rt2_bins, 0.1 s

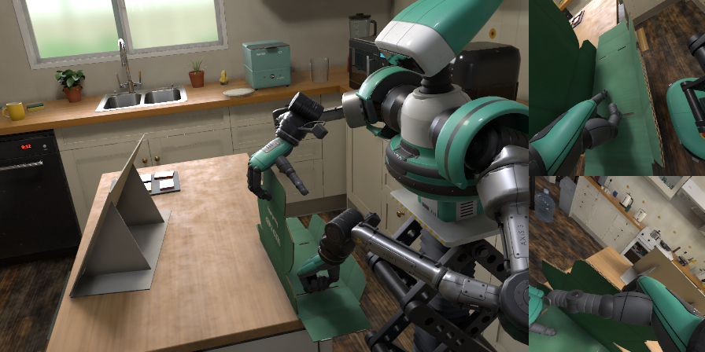R 433 -15 1060, 5 2 -100, 98 17 5, 31, tips 109 2 76, 19 49 117, 5 47 118, -12 47 116, -26 64 110. L 344 135 864, -9 19 -98, -45 87 21, 0, tips 38 -83 86, 28 -146 94, 5 -41 64, -10 -38 58, -26 -36 55. Base. Camera 602 919 1516, -16 -91 -39, -98 20 -8

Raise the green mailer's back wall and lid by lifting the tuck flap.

0 126 127 129 127 129 129 101 103 128 135 128 128 128 128 128 128 128 126 128 128 130 128 128 128 128 128 128 128 255 128 128 128 128 128 128 128 128 128 128 128 128 128 128 128 128 128 128
